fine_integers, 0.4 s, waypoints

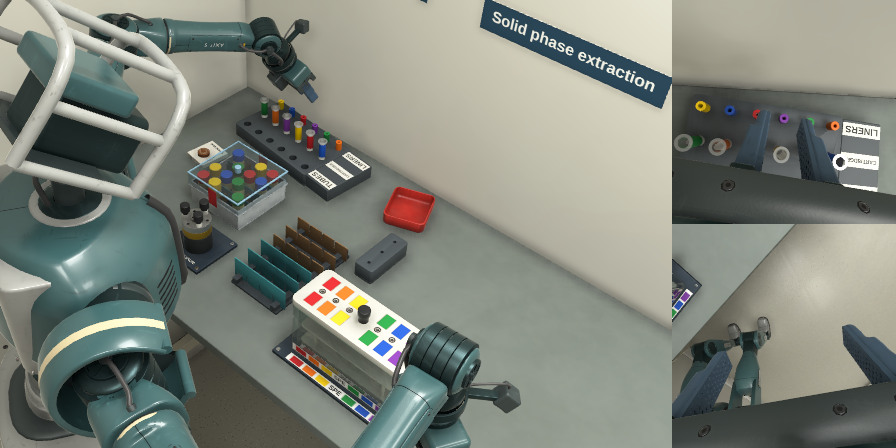R 381 -380 276, 0 0 -100, 0 -100 0, 110. L 540 606 144, 51 19 -84, 36 -93 0, 28. Base. Camera 59 -855 1188, 27 68 -68, 95 -32 6
38120,-38030,27646,31377,-3,34,11000,54036,60644,14440,-28703,-5315,-8519,2786,0,0,0

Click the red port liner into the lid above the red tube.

38148,-38042,27657,31376,-2,31,11000,54552,64173,8414,-28380,-6157,-8425,2786,13,-10,0
